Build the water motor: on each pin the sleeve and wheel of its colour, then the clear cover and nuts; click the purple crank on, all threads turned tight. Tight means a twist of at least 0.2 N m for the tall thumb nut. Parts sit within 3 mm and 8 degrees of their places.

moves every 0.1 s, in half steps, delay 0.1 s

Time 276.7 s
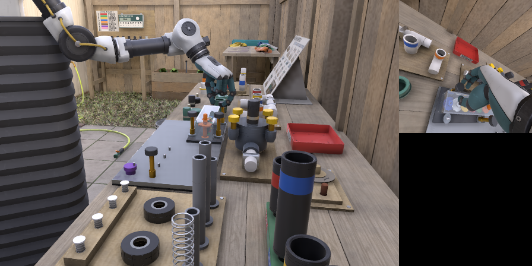C519 R518558488501600500590499456028t515525624i524571626m506566624r490540566l479539559e417515482

Ri500499500
R498496501i500502500
hold
Rt500498500i500504500m500502500
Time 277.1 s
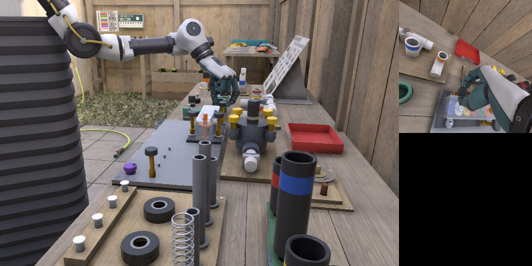C519 R520558490500600500590500455027t515525624i523567625m506568625r490540566l479539559e419513483

R498498501500496500500
R499498503500478500500
R499498503500450500500
R498496501500436500500
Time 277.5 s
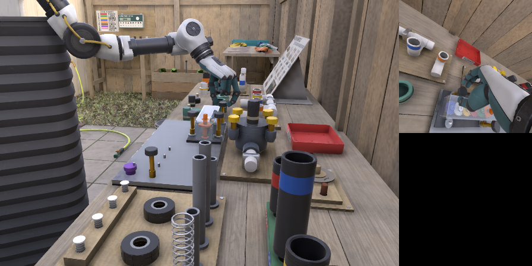C519 R520558490500600500592500460031t515524624i523570625m506570625r490540566l479539559e419514483

R498494501499442498500
R498494501499460498500t500505500i500496500m500495500
R496496501500480500500
R496496501i500496500m500495500
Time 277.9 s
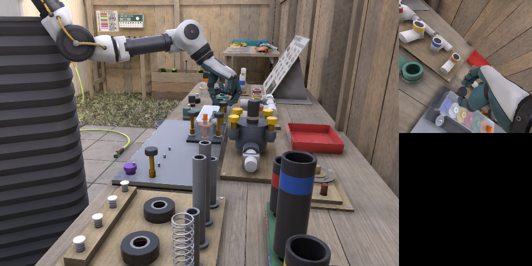C519 R520558490501600500600499496030t515524624i523570625m506569625r490540566l479539559e417515476

Rt500499500i500496500m500495500
Ri500496500m500495500
Ri500496500m500499500
Ri500495500
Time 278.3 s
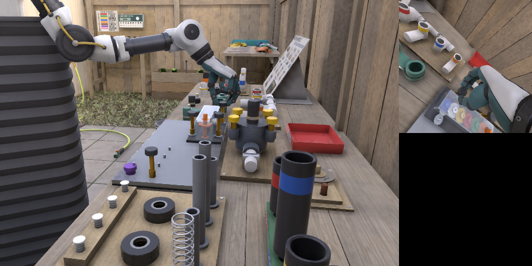C519 R520558490500600500600500499022t515526624i523564625m506563626r490540566l479539559e417515475

Rt500505499i500498499m500496498
Rt501517496i499493497m500490496r500500498l500501498
Rt502526491i498488495m499486494r500500497l500500497
R496496501500518500500r500500497
R496496501500550500500t502519494i498490497m500488495r500500497l501500498
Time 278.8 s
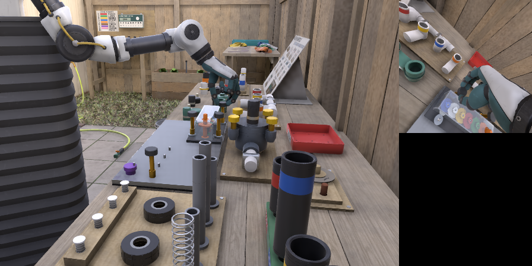C519 R520558490500600500600500499018t515529624i524562625m506562625r490540564l479539557e417515475

R497496503500576500500r500500497l501501498
R497496503500588500500t504519494i498489497r500500497l501501498
R495498504500590500500t506522492i498488496m499485493r500500497l500500498
R497498503500590500500t509525491i498487495m499483492l500500498
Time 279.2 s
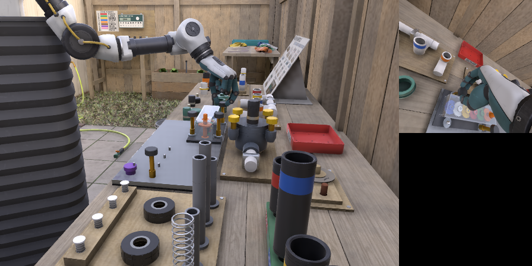C519 R520558490500600501591500458017t511530623i524561625m507563626r490540561l479540555e419513483

R497498503498590501500t510526490m499482491r500501497l500500498
R497498503498590501500t512526490m498481491l500501498
R496496501500574500500t514526490
R494496500500542500500t515525491m498479490r499501499l500501499
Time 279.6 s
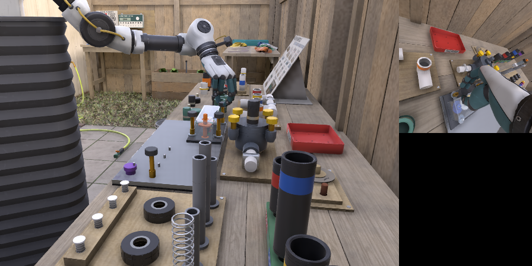C519 R521558490500600500552500414015t507532622i524559624m508565626r491541557l479540552e429504493

R494500500
Rt506522492i498491497m499482493r499501499
hold
Rt506522491r500501500l500501500
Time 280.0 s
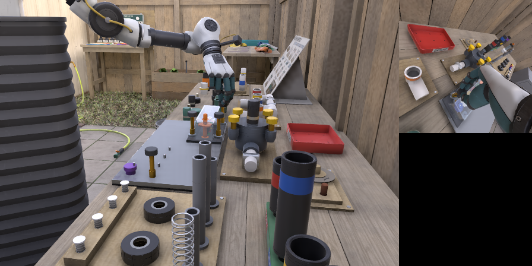C519 R521557490501600500535499406008t512536622i524557624m507562626r490542556l478541551e433499495

Rt506514494i498496498m500489494r500500501l500500501
Rt505499500i500507501m501500498r500499506l501499503
Rt504489502i501513502m501508499l501498506
Rt504486503i501514502m501509500l500499504
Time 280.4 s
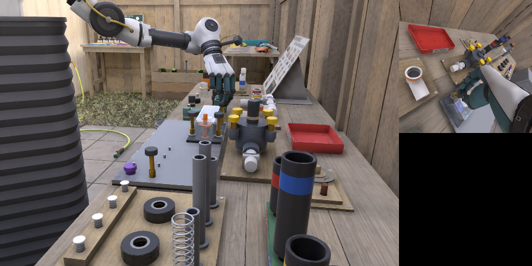C519 R521557490501600500535499406009t511536622i523557624m505563625r490541558l478541552e433499495

Rt504483503i500510501m501508501r500500502
Rt503486502i500503500m500503500r500500502l500500502
R498496501t500497500r500500502
Rt499502500i500499500m500499500r500500502
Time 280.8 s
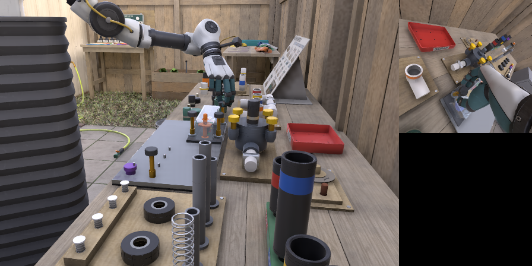C519 R521558491500600500535500406036t516520625i524571626m506571625r490541563l478540557e433499495

Rt499504500r500500502l500500501
hold
Rr500499501
Rl501499501
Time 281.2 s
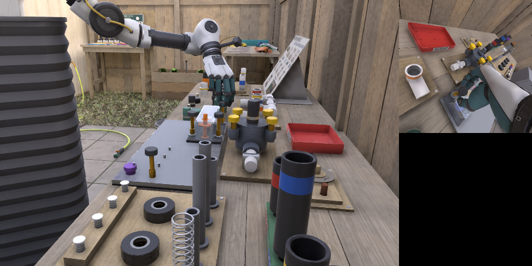C519 R520558490500600500535500406032t515523625i524570626m506571625r490541566l478540559e433500495

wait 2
R497500497
Rt500506500i500494500m500495500
R495500498
Rt500506500i500494500m500495500
